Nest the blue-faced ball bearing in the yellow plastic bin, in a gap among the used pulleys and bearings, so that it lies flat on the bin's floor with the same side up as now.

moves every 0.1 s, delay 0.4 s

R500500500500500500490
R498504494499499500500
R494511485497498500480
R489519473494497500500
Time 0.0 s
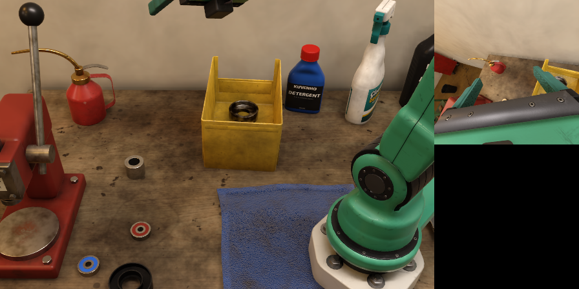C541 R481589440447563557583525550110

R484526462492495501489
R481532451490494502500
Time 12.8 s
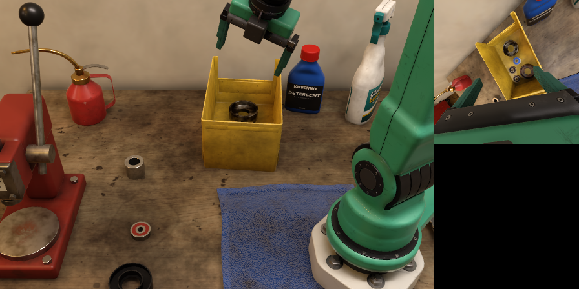C541 R511613440482593533589529466110

hold
hold
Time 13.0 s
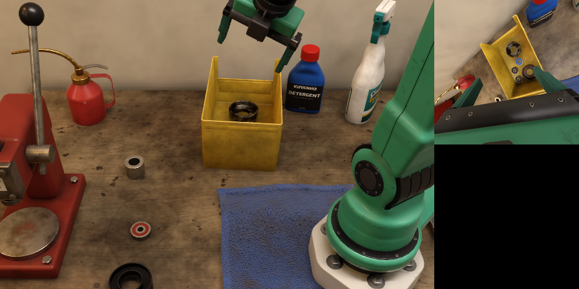C541 R511611440480591536589533467110

hold
hold
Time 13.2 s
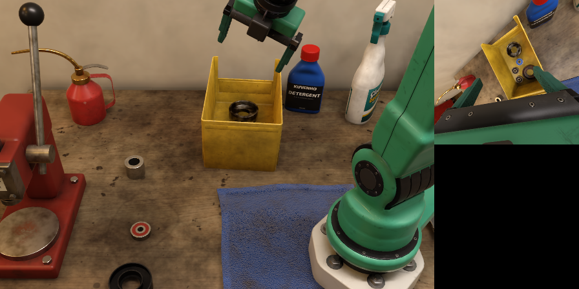C541 R512611440479591537589533468110

hold
hold
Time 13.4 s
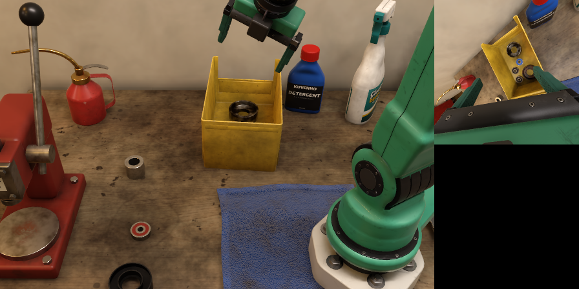C541 R512611440479591537589533468110

hold
hold
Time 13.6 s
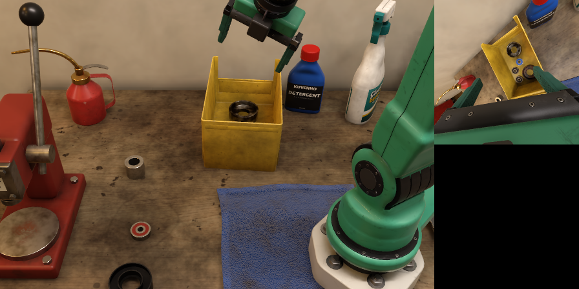C541 R512611440480591537589533468110

hold
hold
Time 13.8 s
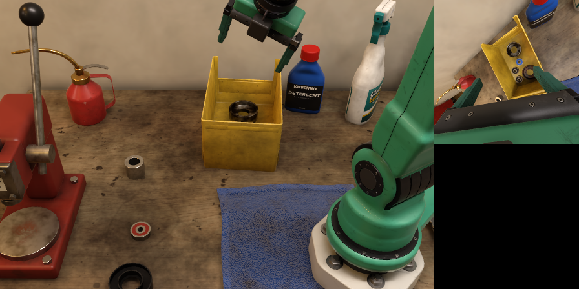C541 R512611440480591537589533468110

done
